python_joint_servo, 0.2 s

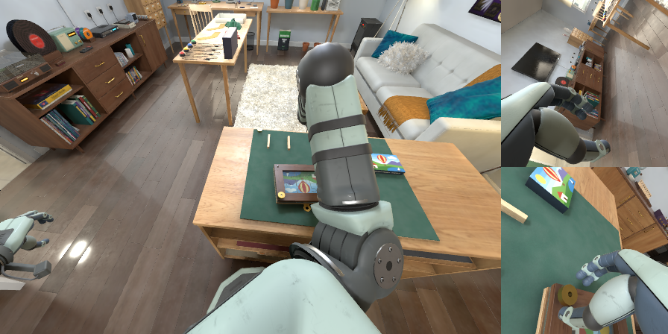R joints 131 17 -34 101 24 -45 103, 301 -539 75, 0 0 -100, -91 -42 0, 40, tips 12 13 105, 20 65 106, 6 65 105, -8 33 55. L joints 161 61 2 124 10 25 -71, 524 329 156, 41 10 -91, -89 27 -37, 39, tips 12 -13 105, 20 -65 105, 5 -65 105, -8 -34 55. Torso joints 675. Base. Head -34 52. Camera 117 -40 601, 51 -34 -79, -56 -83 0
right.servo_j([2.283, 0.298, -0.601, 1.758, 0.418, -0.789, 1.792])
right.gripper.move(0.040)
right.move_thumb(0.012, 0.013, 0.105)
right.move_index(0.020, 0.065, 0.106)
right.move_middle(0.006, 0.065, 0.105)
right.move_ring(-0.008, 0.033, 0.055)
left.servo_j([2.808, 1.057, 0.039, 2.169, 0.181, 0.429, -1.237])
left.gripper.move(0.039)
left.move_thumb(0.012, -0.013, 0.105)
left.move_index(0.020, -0.065, 0.105)
left.move_middle(0.005, -0.065, 0.105)
left.move_ring(-0.008, -0.034, 0.055)
torso.move(0.675)
base.move(0.000, 0.000, 0.000)
head.move(-0.588, 0.911)

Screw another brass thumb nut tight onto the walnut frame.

right.servo_j([2.324, 0.201, -0.651, 1.962, 0.334, -0.428, 1.512])
right.move_thumb(0.013, 0.013, 0.105)
right.move_ring(-0.008, 0.033, 0.056)
left.gripper.move(0.040)
left.move_index(0.020, -0.064, 0.105)
left.move_ring(-0.008, -0.034, 0.056)
